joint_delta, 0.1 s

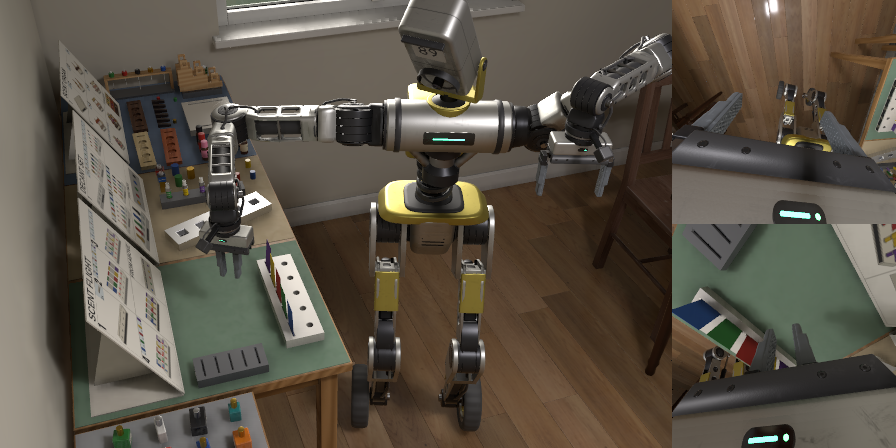R joints 113 97 -115 105 -93 88 19, 325 -494 938, 0 0 -100, -18 -98 0, 24. L joints -16 136 44 111 138 -90 45, 337 222 1190, 0 0 -100, 0 -100 0, 110. Torso joints 418. Base. Camera 1582 -217 2015, -80 -2 -60, -3 100 0

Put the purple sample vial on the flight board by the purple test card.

R500501500500500500499500 L501500500501501500501500 B499500492
